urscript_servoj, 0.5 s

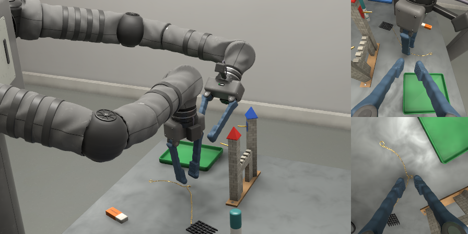R joints 73 13 -86 83 -140 107 -95, 530 9 41, 0 0 -100, 75 66 -1, 22. L joints 73 27 -82 51 -87 109 -135, 579 104 108, -40 -66 -63, -86 51 1, 27. Camera 604 -1285 806, -7 90 -42, 100 4 -6
servoj([1.2739, 0.2225, -1.5050, 1.4466, -2.4485, 1.8657, -1.6617]) # right
rq_move(209) # right
servoj([1.2818, 0.4646, -1.4273, 0.8987, -1.5159, 1.8998, -2.3619]) # left
rq_move(200) # left

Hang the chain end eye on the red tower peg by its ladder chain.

servoj([1.2720, 0.2228, -1.5048, 1.4473, -2.4504, 1.8615, -1.6598]) # right
servoj([1.1992, 0.4736, -1.3746, 0.8697, -1.4628, 1.8246, -2.3397]) # left
